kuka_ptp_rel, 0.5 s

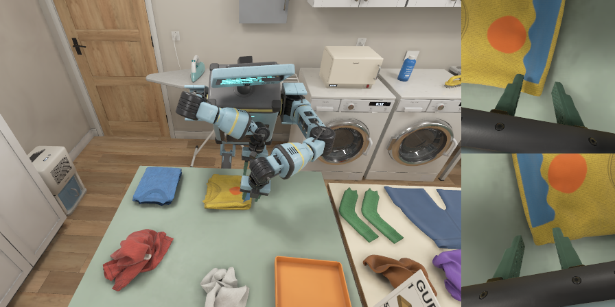R joints 149 -3 -110 108 100 -75 104, 400 38 53, 25 -16 -96, 1 -99 16, 42. L joints 123 16 -91 74 108 -89 -124, 542 38 53, -23 -16 -96, 1 99 -17, 42. Torso joints 346. Base. Camera 1276 10 869, -78 -5 -62, -6 100 -1

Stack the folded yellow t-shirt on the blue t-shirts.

R: PTP_REL {A1 -2.78, A2 -2.32, A3 -3.02, A4 -1.56, A5 -2.30, A6 0.20, A7 0.74}
R: GRIP(34.3)
L: PTP_REL {A1 -3.57, A2 0.85, A3 0.19, A4 0.78, A5 -1.90, A6 3.35, A7 -1.14}
L: GRIP(34.4)
